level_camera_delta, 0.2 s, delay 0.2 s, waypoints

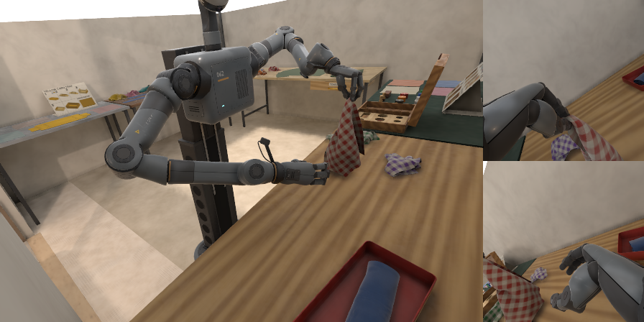R 189 403 675, 57 34 75, 80 -1 -60, 49, tips 17 14 123, 27 80 124, 6 80 124, -16 81 121. L 385 261 903, 13 94 -31, -69 31 65, 0, tips 16 -39 124, 24 -51 125, 6 -51 125, -13 -48 121. Base. Camera 1379, -5 47 88, 99 11 0

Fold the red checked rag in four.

R500500500499500501501t500500500i500500500m500500500r500500500 L507455454491507496501t505473488i499517493m500507496r499500500 B500500500
